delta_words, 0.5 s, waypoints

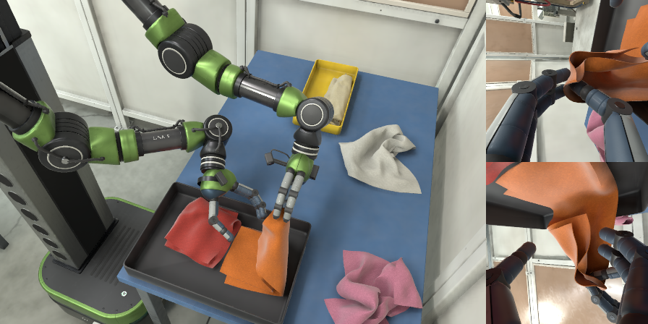R 4 788 492, 57 47 -68, 77 1 64, 80, tips 0 -49 145, 12 48 147, -12 48 147. L 86 713 469, -37 28 -89, 10 96 26, 0, tips 0 12 145, 12 -4 148, -12 -4 147. Base. Camera 892, 0 75 66, 100 0 0

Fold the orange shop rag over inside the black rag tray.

R right 34 down 13 near 37 tipaway 0 open 1t500500500i500500500m500500500 L right 0 open 1t500477487i500520490m500517491 B500500500
